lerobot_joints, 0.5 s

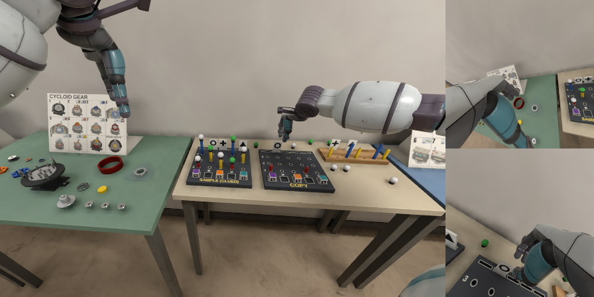R joints -22 95 46 101 56 -58 63, 706 -664 932, 6 -2 -100, 81 -58 6, 18, tips 21 39 153, 33 77 154, 9 77 155. L joints 118 19 -54 105 55 -115 65, 717 -40 1208, 0 0 -100, -100 0 0, 119, tips 22 14 152, 30 -130 154, 6 -130 154. Torso joints 383. Base. Camera 229 -44 1351, 71 -42 -56, -50 -86 0
{"right_j1.pos": -22.5, "right_j2.pos": 95.5, "right_j3.pos": 46.1, "right_j4.pos": 100.6, "right_j5.pos": 56.4, "right_j6.pos": -58.2, "right_j7.pos": 63.4, "right_grip.pos": 15, "right_thumb_x.pos": 21.1, "right_thumb_y.pos": 38.6, "right_thumb_z.pos": 153.0, "right_index_x.pos": 33.4, "right_index_y.pos": 77.2, "right_index_z.pos": 154.3, "right_middle_x.pos": 8.9, "right_middle_y.pos": 77.4, "right_middle_z.pos": 154.6, "left_j1.pos": 117.7, "left_j2.pos": 18.9, "left_j3.pos": -54.2, "left_j4.pos": 104.6, "left_j5.pos": 55.0, "left_j6.pos": -115.0, "left_j7.pos": 65.3, "left_grip.pos": 100, "left_thumb_x.pos": 21.5, "left_thumb_y.pos": 13.6, "left_thumb_z.pos": 151.9, "left_index_x.pos": 29.9, "left_index_y.pos": -129.7, "left_index_z.pos": 153.6, "left_middle_x.pos": 5.8, "left_middle_y.pos": -130.2, "left_middle_z.pos": 154.5, "t1.pos": 382.8, "forward.pos": 0.0, "left.pos": 0.0, "turn_left.pos": 0.0}

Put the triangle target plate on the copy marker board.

{"right_j1.pos": -16.7, "right_j2.pos": 85.6, "right_j3.pos": 47.8, "right_j4.pos": 94.3, "right_j5.pos": 61.7, "right_j6.pos": -58.7, "right_j7.pos": 43.8, "right_grip.pos": 15, "right_thumb_x.pos": 21.0, "right_thumb_y.pos": 39.0, "right_thumb_z.pos": 153.1, "right_index_x.pos": 33.2, "right_index_y.pos": 77.1, "right_index_z.pos": 154.4, "right_middle_x.pos": 8.9, "right_middle_y.pos": 78.1, "right_middle_z.pos": 154.7, "left_j1.pos": 117.7, "left_j2.pos": 18.9, "left_j3.pos": -54.2, "left_j4.pos": 104.6, "left_j5.pos": 55.0, "left_j6.pos": -115.0, "left_j7.pos": 65.3, "left_grip.pos": 100, "left_thumb_x.pos": 21.5, "left_thumb_y.pos": 13.6, "left_thumb_z.pos": 151.9, "left_index_x.pos": 29.9, "left_index_y.pos": -129.7, "left_index_z.pos": 153.6, "left_middle_x.pos": 5.8, "left_middle_y.pos": -130.2, "left_middle_z.pos": 154.5, "t1.pos": 382.7, "forward.pos": 0.0, "left.pos": 0.0, "turn_left.pos": 0.0}
